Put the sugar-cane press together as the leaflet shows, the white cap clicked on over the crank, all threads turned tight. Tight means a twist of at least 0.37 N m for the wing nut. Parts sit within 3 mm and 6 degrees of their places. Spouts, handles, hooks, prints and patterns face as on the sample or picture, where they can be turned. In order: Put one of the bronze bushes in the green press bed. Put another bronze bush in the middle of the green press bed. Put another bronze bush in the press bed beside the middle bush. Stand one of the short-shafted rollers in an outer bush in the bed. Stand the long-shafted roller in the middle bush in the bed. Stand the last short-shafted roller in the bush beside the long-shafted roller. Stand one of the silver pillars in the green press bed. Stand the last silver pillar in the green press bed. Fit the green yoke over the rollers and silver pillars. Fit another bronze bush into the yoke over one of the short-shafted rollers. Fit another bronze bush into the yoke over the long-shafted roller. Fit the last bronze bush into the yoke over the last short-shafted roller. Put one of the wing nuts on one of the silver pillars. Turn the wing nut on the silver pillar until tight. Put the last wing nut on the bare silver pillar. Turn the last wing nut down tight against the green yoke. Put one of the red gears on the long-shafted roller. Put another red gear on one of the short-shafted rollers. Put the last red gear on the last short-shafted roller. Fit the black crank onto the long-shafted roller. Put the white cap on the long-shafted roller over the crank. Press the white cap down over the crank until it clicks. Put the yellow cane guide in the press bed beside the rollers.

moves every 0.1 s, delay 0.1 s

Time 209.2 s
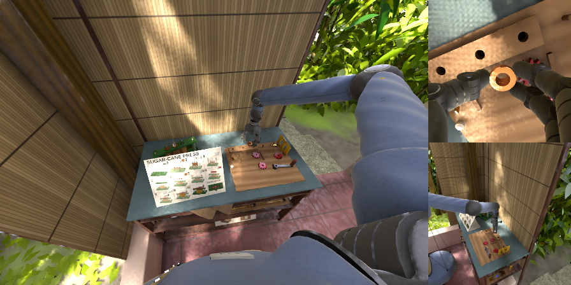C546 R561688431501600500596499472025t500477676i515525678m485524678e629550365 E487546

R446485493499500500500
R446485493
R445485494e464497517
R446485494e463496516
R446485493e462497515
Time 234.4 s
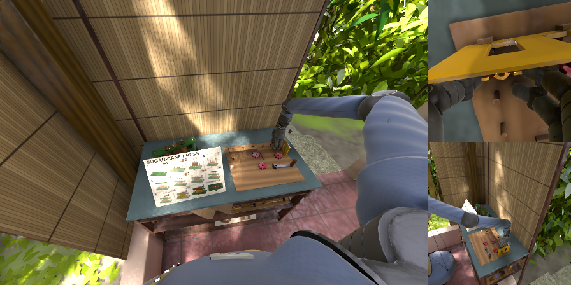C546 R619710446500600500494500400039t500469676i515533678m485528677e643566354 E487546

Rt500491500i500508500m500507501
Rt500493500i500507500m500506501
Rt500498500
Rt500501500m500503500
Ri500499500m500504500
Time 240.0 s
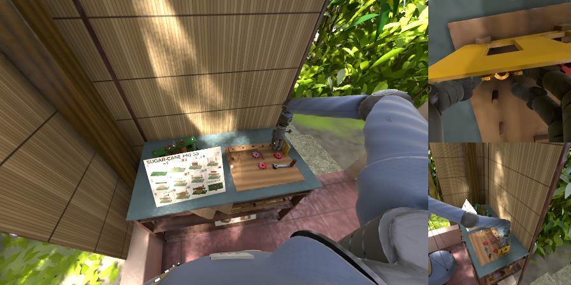C546 R619710445500600500495500400048t500464676i515538678m485531677e643566354 E487546

Rt500494500i500507500
hold
Rt500502500i500497500
Rt500504500
Ri500495500
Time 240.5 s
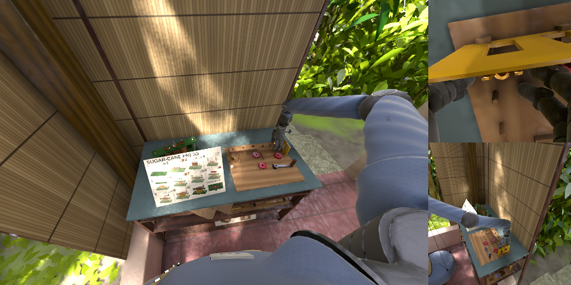C546 R619710445500600499495499400060t500457676i515545678m485536678e643566354 E487546

Ri500495500
Rt500502500i500498500m500499500
R500499498501501500500t500505499i500497499m500497499
R500499497t500508498i500495499m500493499
Rm500492499
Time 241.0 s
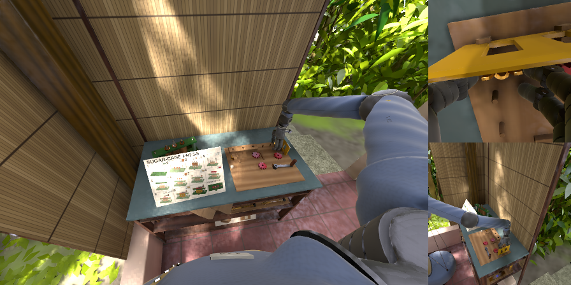C546 R619710445500600500494500400053t500462676i515539678m485535678e644566353 E487546

Rt500506500i500495500m500493500
Rt500505500i500495500m500495500
Rt500504500i500495500m500496500
Rt500504500i500495500m500495500
Rt500504500i500494500
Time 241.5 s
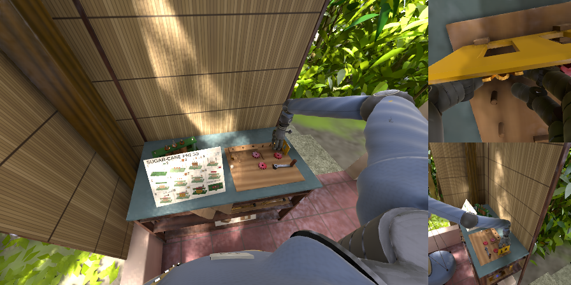C546 R619710445500600500494500400037t500471675i515534677m485526677e644566353 E487546

Rt500505499m500496499
Rt500505499i500492499
Rt500505499m500497500
hold
R499498499t500505499i500491499
R499495499
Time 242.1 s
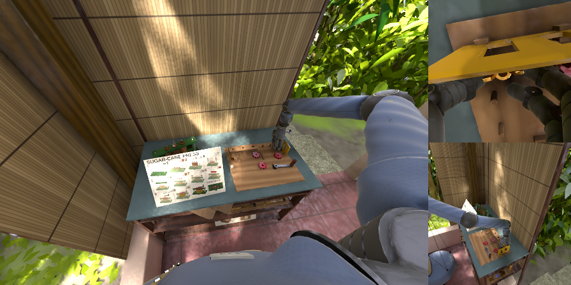C546 R619710445500600500494500400032t500473676i515533678m485520677e644566353 E487546

R498490499m500499500
R493483497
R486478495i500492498
R477474494t500504499i500493498m500501500
R469471493
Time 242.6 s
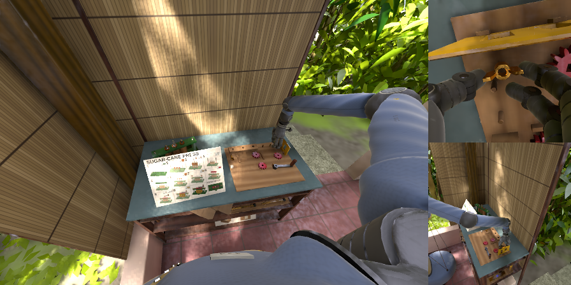C546 R616704444500600500494500400031t500472676i515533678m485519677e646563352 E487546

R460471492500501499500t500503500e493489507
R453474490i500493499e490489509
R449478490t500504499e487494511
R448482489i500494499e485497512
R447484489t500503499m500501501e482496514
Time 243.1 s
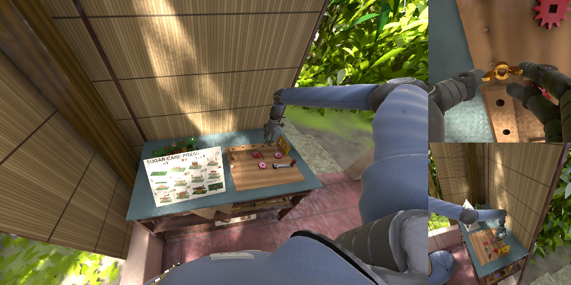C546 R595690440501600501493501400032t500471676i515532678m485520677e644556354 E487546

R447486489499501501500i500495499m500502501e480497516
R447486489
R447485489t500502500
R446487488
R447486489
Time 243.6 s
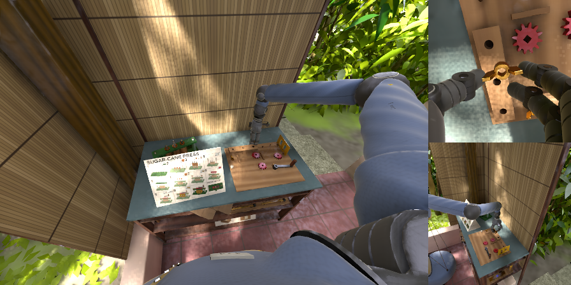C546 R566684434500600501492501400033t500471676i515532678m485521678e635555361 E487546

R446486489i500496499m500501500e472497518
R446486489500501500500t500502499
R447485489i500497499
R447486489m500501500
R446486489t500503499i500496499m500499500
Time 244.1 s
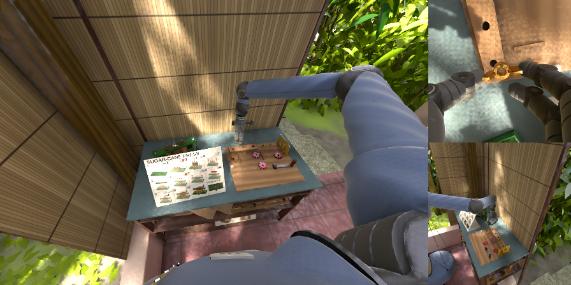C546 R535675428500600501491501400034t500471677i515532678m485522678e617552371 E487546

R447486489t500505499i500494499
R446486489500501500500t500506498m500497499e457475517
R446486488e450464517
R446484489t500505499i500493499e453476514
R447486488t500503500i500493499e460492511
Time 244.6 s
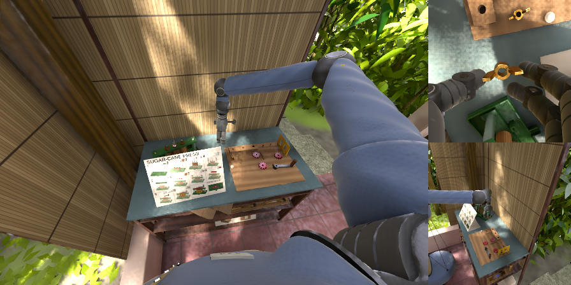C546 R509669423501600501490501400032t500472676i515533678m485520677e599543378 E487546

R448487489m500501500e459498510
R448486489i500494498e456496509
R447486489499501501500t500503499i500495499m500502501e451484507
R446486489t500502499i500496499e450483505
R446485488e454490503
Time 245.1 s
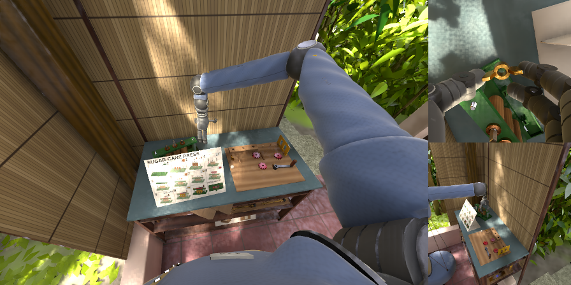C546 R481664418501600500490500401033t500471677i515532678m485521677e575537384 E487546

R447486488t500501499m500501500
R448486489t500502499
R447486489501501500500t500504499m500499500e452496499
R446487488t500506499i500494499m500498500e445484495
R446486488t500507498i500493498m500497499e446485493
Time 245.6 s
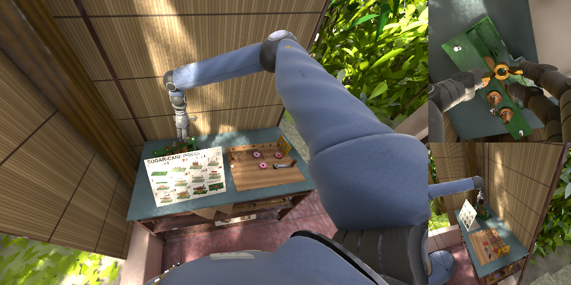C546 R452656412500600500489500401034t500471676i515532678m485522678e550532384 E487546

R446486488e451495493
R447490488t500504499m500499499e451502492
R447497489t500503500i500494499m500501500e449506490
R447505489500501501500
R451514489
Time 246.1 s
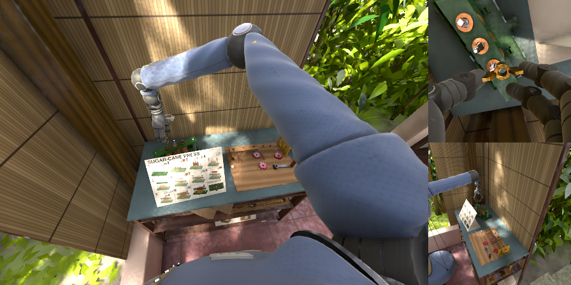C546 R424651407501600500488500401032t500472676i515533678m485520677e523528380 E487546

R456521490t500503499
R464526492t500502499i500495499m500501501
R472526493m500502501
R482521495
R489515496
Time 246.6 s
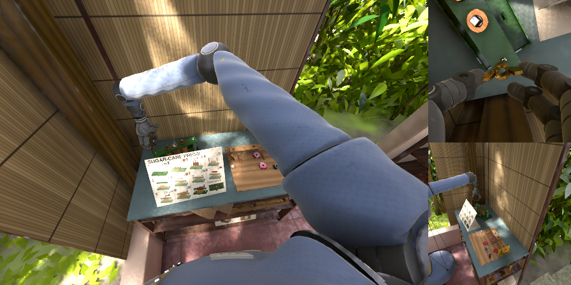C546 R402663403500600499488499401033t500471676i515532678m485521678e501539374 E487546

R494509498
R496506498500501500500t500503499m500499500
R496504498t500504499
R497503498i500494499
hold
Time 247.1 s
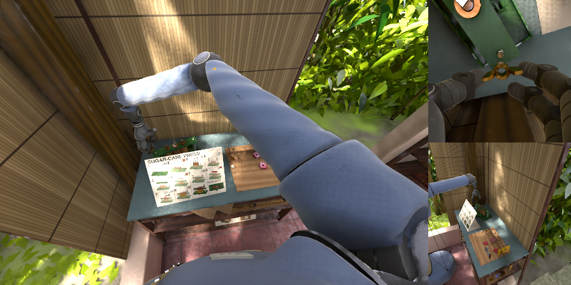C546 R398669402500600499487499401033t500471676i515532678m485521678e496544372 E487546

R499500499
hold
Rt500502500i500495499m500501500
hold
Ri500496499
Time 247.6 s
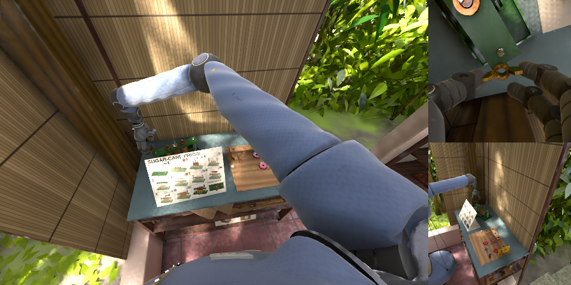C546 R398670402500600499487499401033t500471677i515532678m485521678e496545372 E487546

hold
Rt500502499
Rm500501500
Ri500497499
R501499498t500503499i500496499
Rt500505499i500495499m500498500
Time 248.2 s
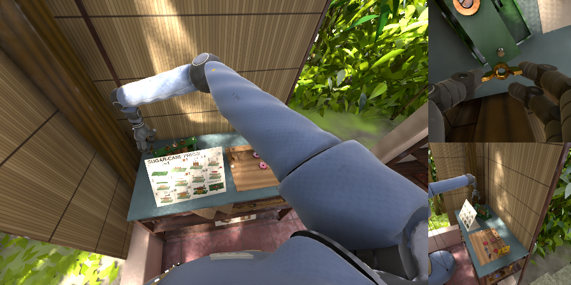C546 R398670402500600499487499401034t500471676i515532678m485523678e496545372 E487546

Rt500506499i500494499m500497499
Ri500493499
hold
Rt500503499i500494499m500501500
R501499499t500501500i500495499
R504500499m500502501
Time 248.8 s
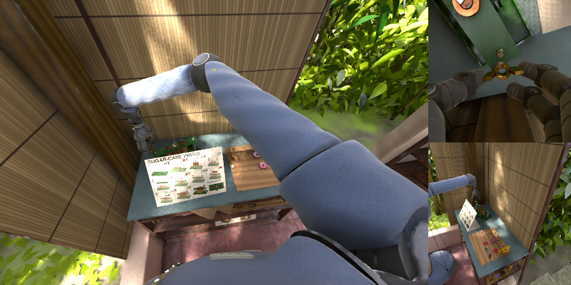C546 R398670402500600499487499401032t500472676i515533679m485520677e496545372 E487546

R507501499501500499500i500496499
R509502499t500501499
R508503499m500501500
R505504499i500497499
R502504499t500503499i500496499e497503499
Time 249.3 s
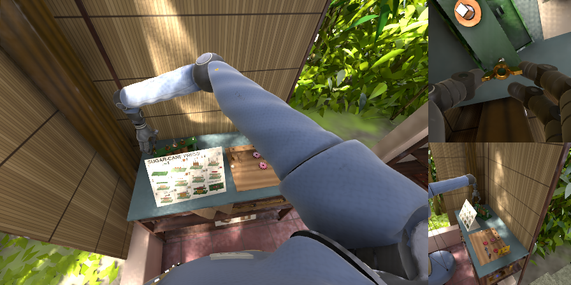C546 R401671402501600500487500401034t500470677i515532678m485522678e499545373 E487546

R500505499t500506499i500495499m500498500
R500505498t500507498i500493498m500497499
R500505498m500497499
R500503499t500505499
R500503499t500504499i500494499m500500501
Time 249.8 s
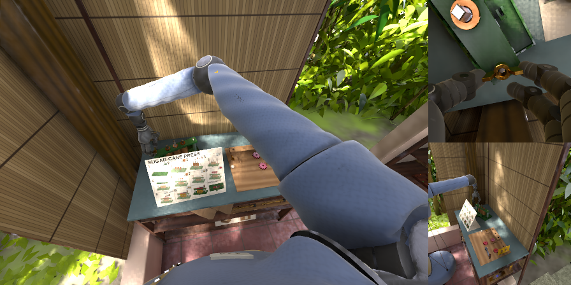C546 R402675402501600500487500401032t500472676i515532678m485520677e498547373 E487546

R500503498t500503499m500501500
hold
Rt500502500i500495499m500501500
hold
Rt500504499i500494499
Rt500502500i500497500
R500498499t500500499i500501500
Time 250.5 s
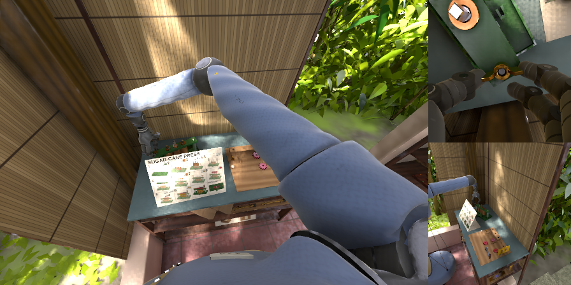C546 R402677402501600500487500401034t500471677i515533679m485521677e498548373 E487546

Rt500498500i500502500m500501500
Rt500497500i500503500m500503500
Rt500496500i500504500m500504500
Rt500493500i500507500m500513500
Rt500494500i500503500m500513501
Ri500500499
Rt500498500
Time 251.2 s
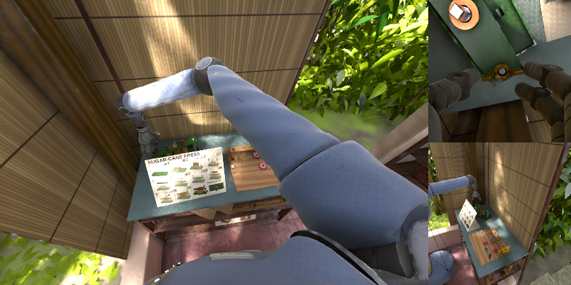C546 R402676402501600500487500401051t500463677i515539679m485533678e498548373 E487546

Ri500498500m500502500
hold
R501498499m500501500
R504496499
R509496497
R515497494
R516498488
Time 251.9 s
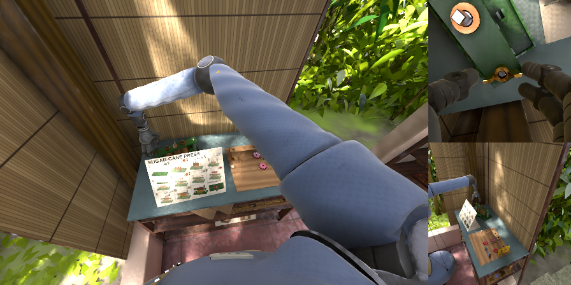C546 R404676402501600500487500401052t500462677i515537678m485537678e501547374 E487546

R512497480
R506498477
R501498477
R498499480
R496499484
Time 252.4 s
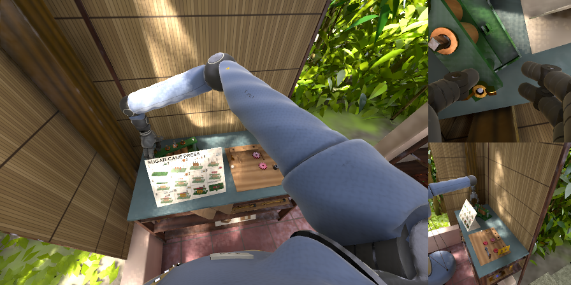C546 R409675391501600501487501401052t500462677i515537678m485537678e507546377 E487546

R495500488
R494499491
R492499492500501500500
R489499492e488500495
R485499494500502500500
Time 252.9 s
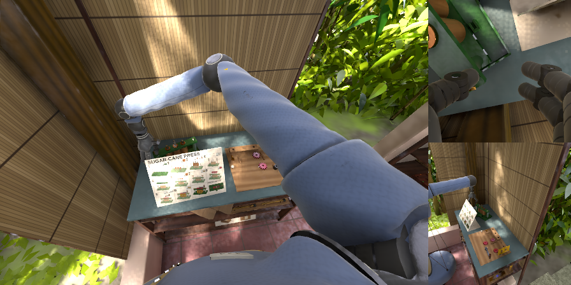C546 R406675387501600500486500401053t500461677i515537678m485537678e505546376 E487546

R480499497500502500500
R479498504500502500500
R481499510500502500500
R487499516500502500500
R494500519500502500500
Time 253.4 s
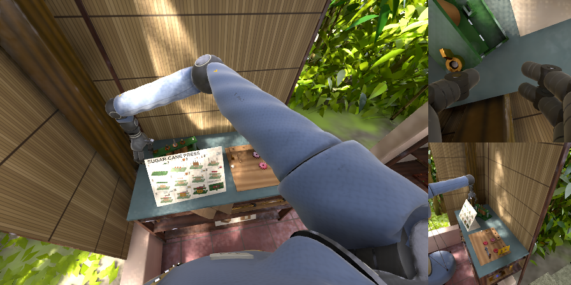C546 R397674388501600500482500402051t500463676i515537678m485537678e496546373 E487546

R502500519500503500500
R509499517501503500500t500497501
R515499512501502500500
R519499507500502500500
R520499500500502500500
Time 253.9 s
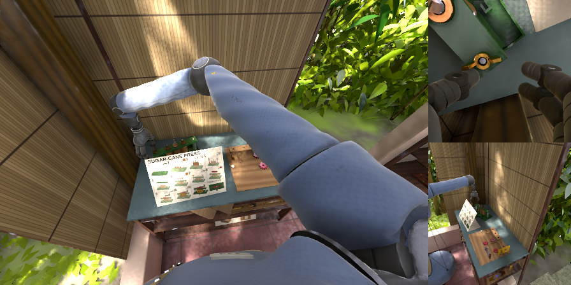C546 R399674397502600500477500403052t500462677i515537678m485537678e497547373 E487546

R519499492500503500500t500498500
R514499486500503500500
R509499481500503500500
R502499479t500501499
R494499479500502500500t500502499e493501497
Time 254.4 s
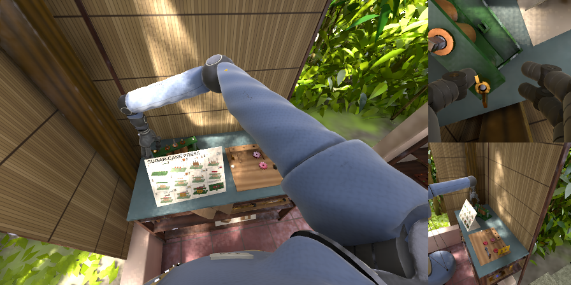C546 R407674393501600500473500404056t500459677i515537678m485537678e506547377 E487546

R487499482500503500500t500503499
R482499486500503499500t500504500
R479500492499502499500t500505500
R478499500500502500500
R480499508500502501500t500504499
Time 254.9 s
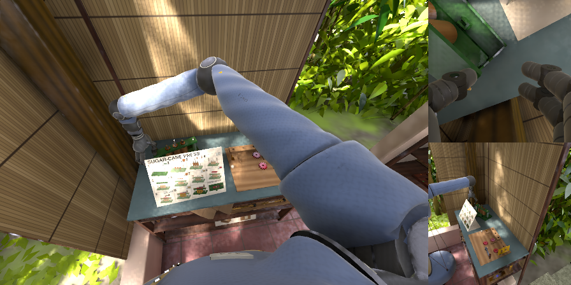C546 R401675386502600500468500405054t500460677i515537678m485537678e500548374 E487546

R485499514500502500500
R491499518500502500500
R498499519501502500500t500498501
R506499518501503500500t500497501
R512499515t500496501
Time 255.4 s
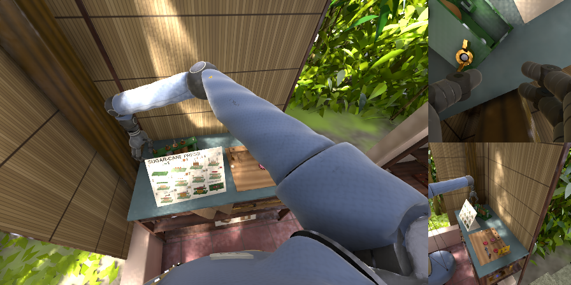C546 R395675394502600499464500407049t500466676i515537678m485537678e493550371 E487546

R517499510500502501500t500496501
R520499503500503501500t500495501
R517499499
hold
Rt500498500
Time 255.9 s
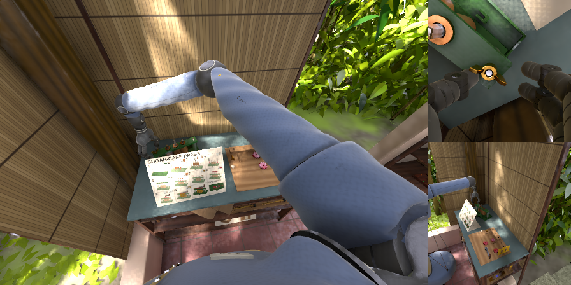C546 R402675398501600500460500408053t500461677i515537678m485537678e501550375 E487546

hold
hold
R506499493500501500500t500501500
R511499487500502500500
R510499482500503500500
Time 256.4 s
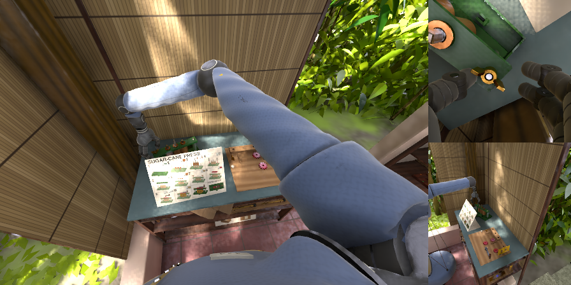C546 R404675397501600500460500408055t500459677i515537678m485537678e503550375 E487546

R503499479500503500500t500502499
R494499479500503499500t500503499e491500497
R487499482500503499500t500504499
R481499487500502500500
R479499493500502500500
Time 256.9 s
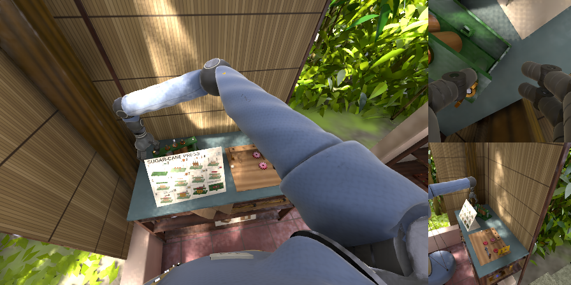C546 R402675387501600500454500411055t500459677i515537678m485537678e501550375 E487546

R480499501500502500500t500504500
R481499507500502500500
R485499514500502500500t500502500
R491499518500502500500
R499499520500503500500t500499500
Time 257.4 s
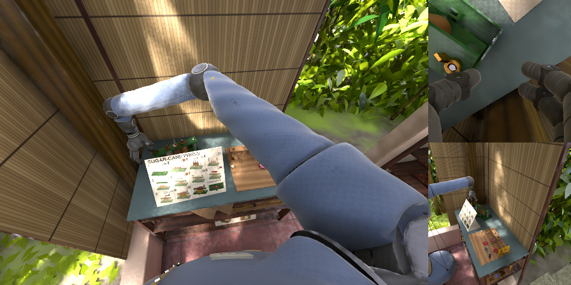C546 R394675390502600499451500413050t500465676i515537678m485537678e493552371 E487546

R506499519t500498500
R513499515501502501500t500497501
R518499510501503501500t500496501
R520499502500503500500t500495501
R520499496500502500500t500495500
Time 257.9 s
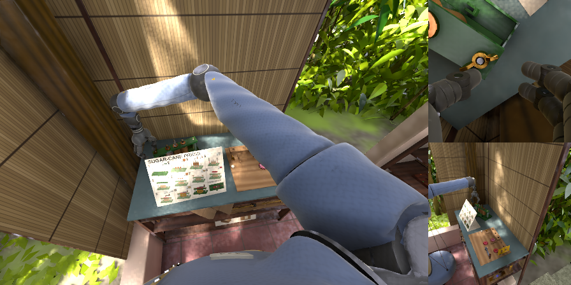C546 R398675399501600500446500416050t500464677i515537678m485537678e498553373 E487546

R516499489500502500500e515498507
R511498484500503500500t500497500e509491503
R504498479500503500500t500499500
R498499478500503500500t500501500e496493498
R490499481e487497493
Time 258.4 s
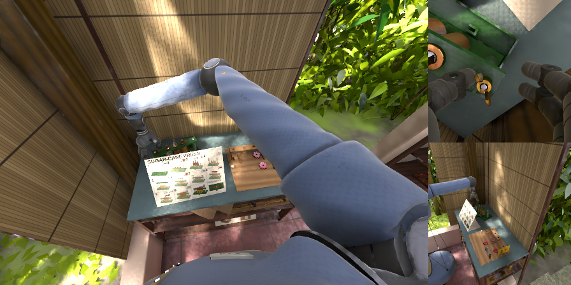C546 R404675393501600500443500418056t500458677i515537678m485537678e504549376 E487546

R484499485500502499500t500503500
R481501491499503499500t500504500
R478498498500503500500t500505500
R480499504500502500500t500505499
R482499511500502500500
